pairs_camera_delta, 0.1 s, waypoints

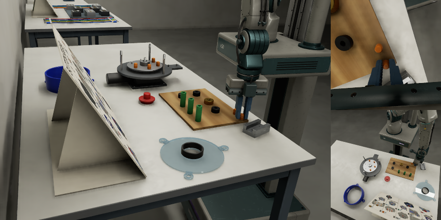R 234 13 960, -4 90 43, 100 1 7, 13. Base. Camera 431, 4 -91 -42

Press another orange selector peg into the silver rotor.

position x=+0 y=+0 z=+0 rotation rx=-0.1 ry=-0.3 rz=+0.1 grip=-13 | base forward=+0 left=+0 turn_left=+0.0
